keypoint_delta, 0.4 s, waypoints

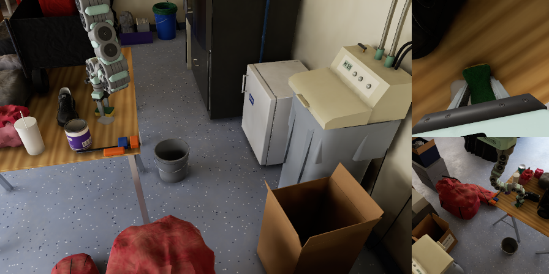R -564 1098 1564, 0 100 1, 21 -1 98, 52. Base. Camera 1826, 0 64 77, 100 -1 0

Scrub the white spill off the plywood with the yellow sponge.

R488502440501500503499501494 B500500500
